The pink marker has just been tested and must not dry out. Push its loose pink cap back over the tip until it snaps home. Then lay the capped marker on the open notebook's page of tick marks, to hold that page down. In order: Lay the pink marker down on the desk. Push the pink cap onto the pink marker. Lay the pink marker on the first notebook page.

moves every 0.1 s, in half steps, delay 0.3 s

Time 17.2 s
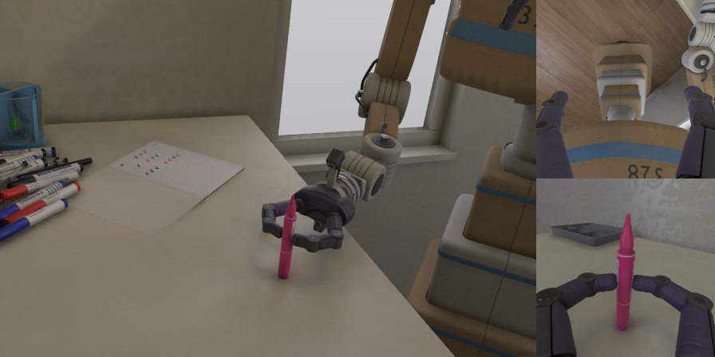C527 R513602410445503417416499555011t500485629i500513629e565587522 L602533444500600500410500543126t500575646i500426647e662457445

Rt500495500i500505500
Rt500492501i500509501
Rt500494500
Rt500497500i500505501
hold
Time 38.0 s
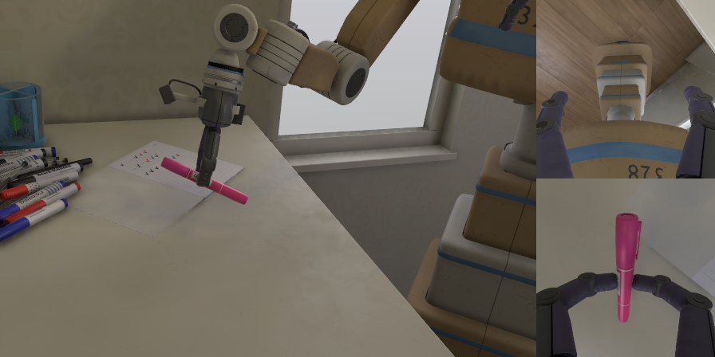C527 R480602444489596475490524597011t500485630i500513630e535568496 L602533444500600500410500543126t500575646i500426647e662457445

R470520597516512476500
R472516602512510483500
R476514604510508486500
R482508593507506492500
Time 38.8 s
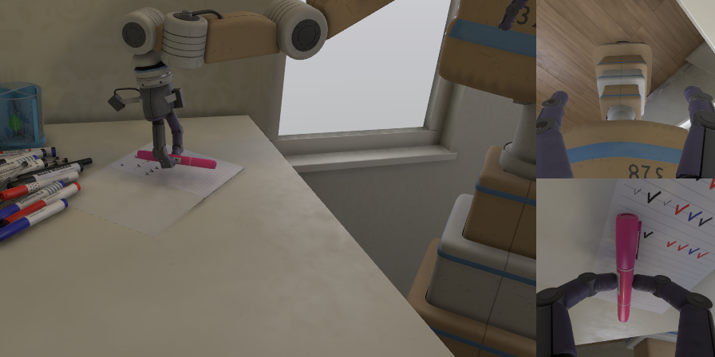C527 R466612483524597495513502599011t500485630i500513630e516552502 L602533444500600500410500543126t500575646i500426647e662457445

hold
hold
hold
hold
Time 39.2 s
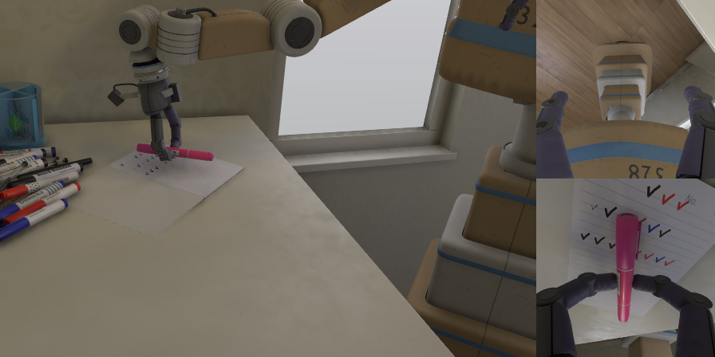C527 R465613490525597496514501599011t500485630i500513630e514552507 L602533444500600500410500543126t500575646i500426647e662457445

hold
R506494502
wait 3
R504506501501498498500
R506518500
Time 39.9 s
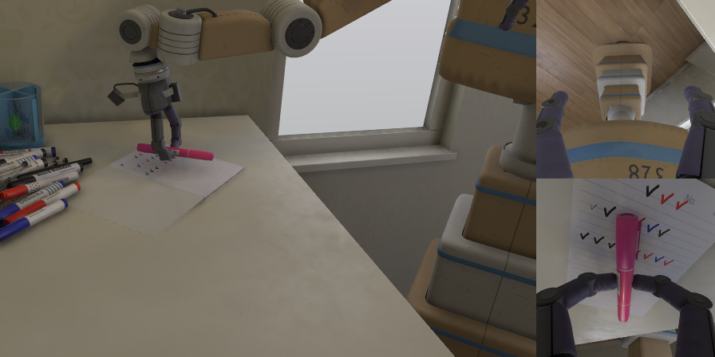C527 R465612490525597496514500599011t500485630i500513630e514552507 L602533444500600500410500543126t500575646i500426647e662457445

R506518500
R506512502
R504508501
R504508501
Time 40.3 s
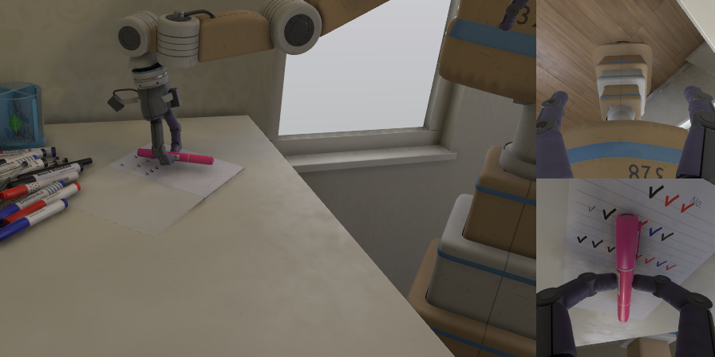C527 R465616490526596497513500599011t500485630i500513630e514551506 L602533444500600500410500543126t500575646i500426647e662457445

hold
hold
hold
Rt500502499i500496498
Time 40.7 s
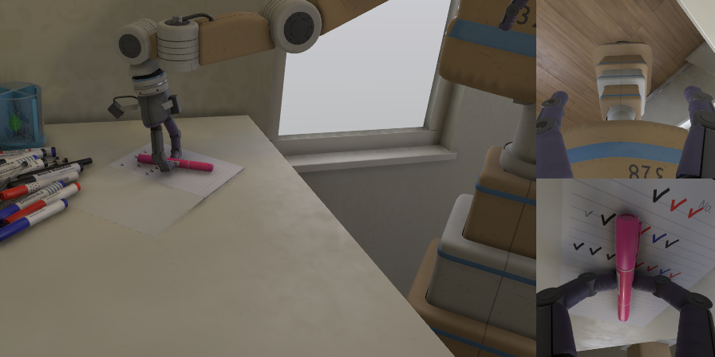C527 R465618490526596496513500599011t500485629i500513630e514550505 L602533444500600500410500543126t500575646i500426647e662457445

Rt500500499i500499500
Rt500498500i500502500
Rt500496500i500504500
Rt500490500i500511500
Rt500487502i500514500
Rt500487502i500514500
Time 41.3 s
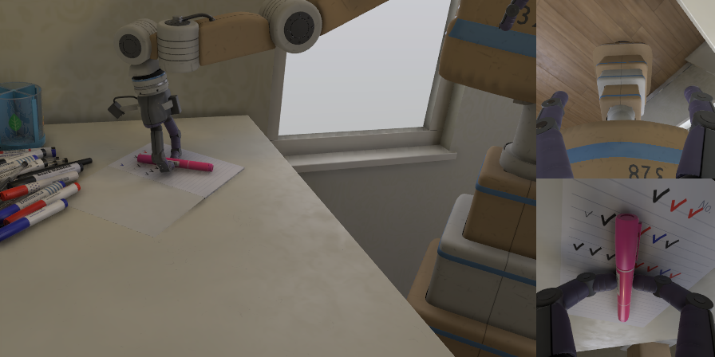C527 R465618490526597497513500599013t500484629i500514630e514550505 L602533444500600500410500543126t500575646i500426647e662457445

Rt500490502i500511500
Rt500493502i500503501
Rt500498501i500498501
R506498502t500501501i500496501
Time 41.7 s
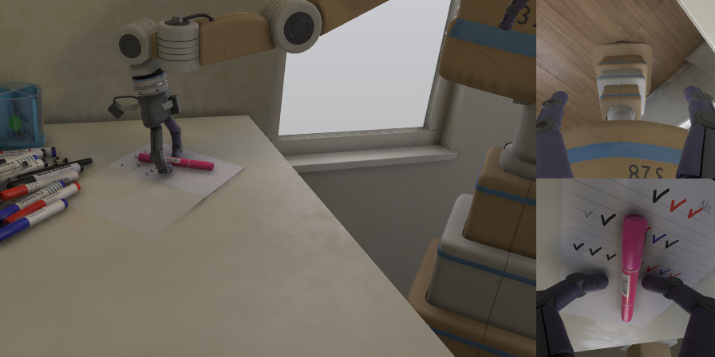C527 R465618490526597496513500599036t500473629i500526630e514550505 L602533444500600500410500543126t500575646i500426647e662457445

Rt500503500
hold
Rt500503499i500498499
Rt500504499i500495499
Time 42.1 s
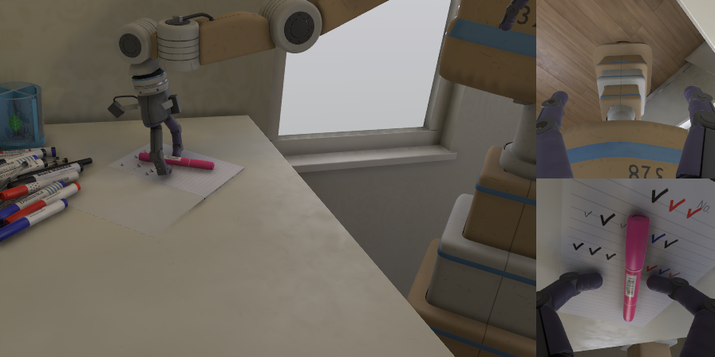C527 R465618490526597496513500599043t500469630i500528630e514550506 L602533444500600500410500543126t500575646i500426647e662457445

Rt500506498i500492497
hold
Rt500504499i500494498
Rt500497502i500505503
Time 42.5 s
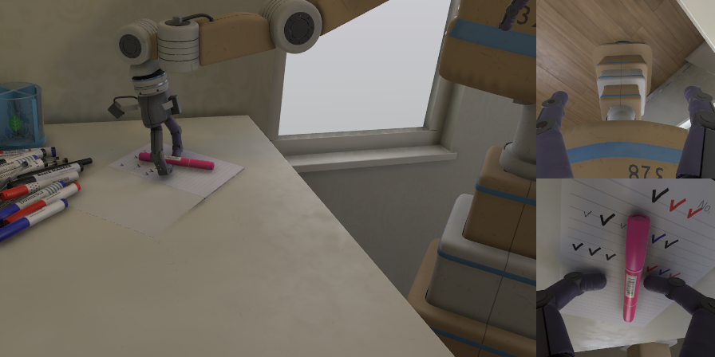C527 R465618490526597497513500599035t500473629i500525629e514550505 L602533444500600500410500543126t500575646i500426647e662457445

hold
R506484502
R503470503499500502500t500497501i500504501
R501458503496500507500t500499500
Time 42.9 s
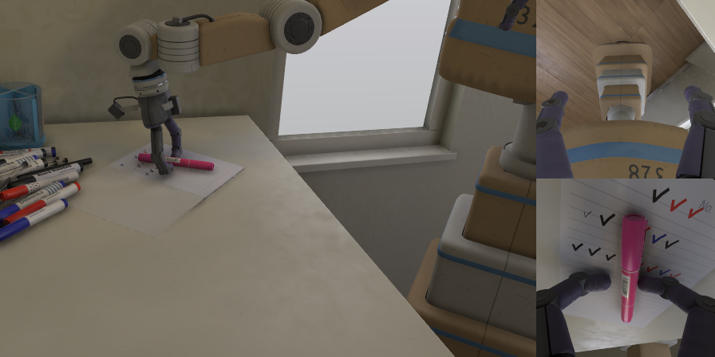C527 R465618490526597497513500599028t500476629i500521629e514550505 L602533444500600500410500543126t500575646i500426647e662457445

R496456499493500515500i500501500
R491460495491500522500
R485464493487500527500
R481466492486500531500
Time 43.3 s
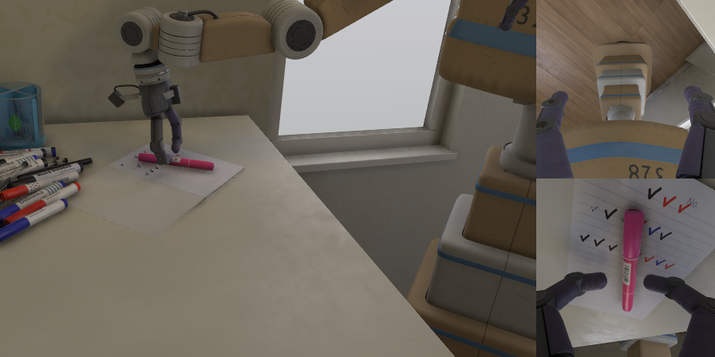C527 R465612490522597495513503599036t500473630i500526631e515553507 L602533444500600500410500543126t500575646i500426647e662457445

R478468491486500533500
R474468490487500534500
R474468488488500532500
R476468490489500528500
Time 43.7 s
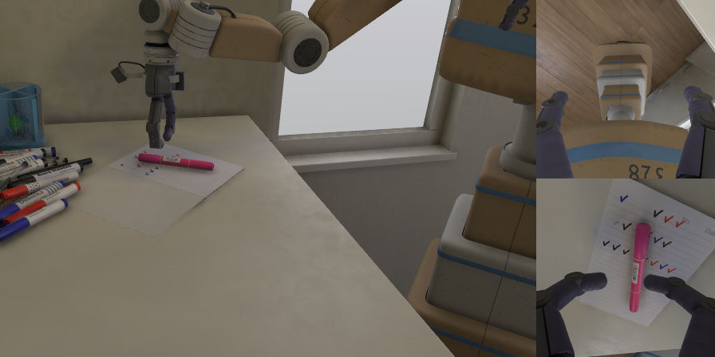C527 R460606488501599486511514598036t500473630i500526631e519560511 L602533444500600500410500543126t500575646i500426647e662457445

R480472492492500520500
R487480494496502513500
R494488498498502508500
hold
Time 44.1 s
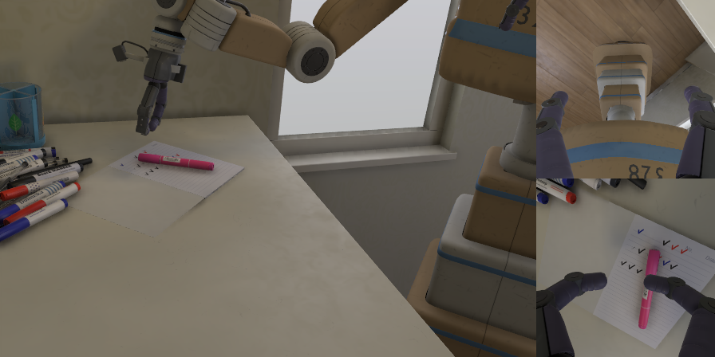C527 R454600486480595478507524597036t500473630i500526631e522564512 L602533444500600500410500543126t500575646i500426647e662457445

hold
hold
hold
hold
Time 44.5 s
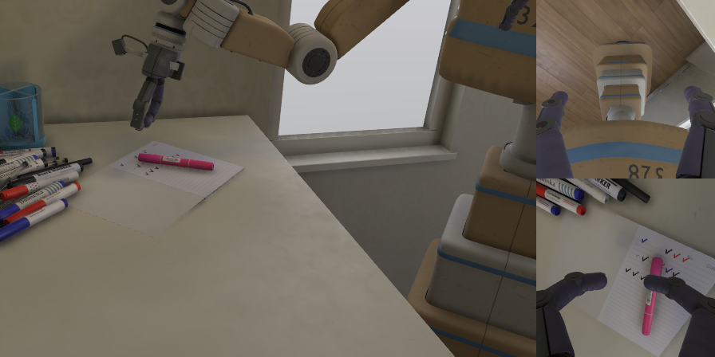C527 R452598485476594476507526596036t500473630i500526631e523565511 L602533444500600500410500543126t500575646i500426647e662457445

hold
hold
hold
hold
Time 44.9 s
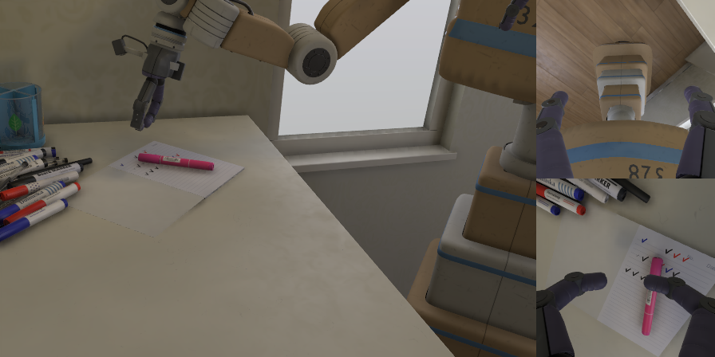C527 R452598485476594476507526596036t500473630i500526631e523565511 L602533444500600500410500543126t500575646i500426647e662457445

hold
hold
hold
hold
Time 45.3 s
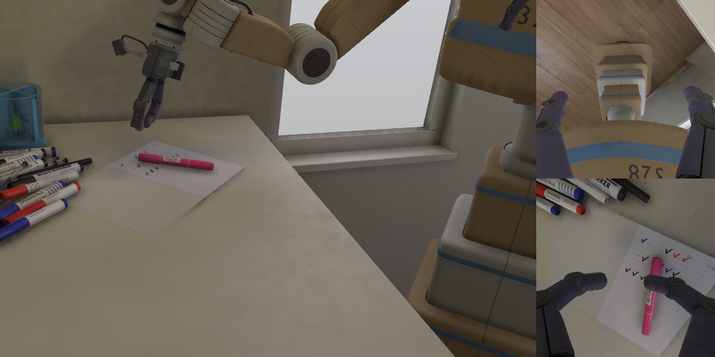C527 R452598485476594476507526596036t500473630i500526631e523565511 L602533444500600500410500543126t500575646i500426647e662457445

done
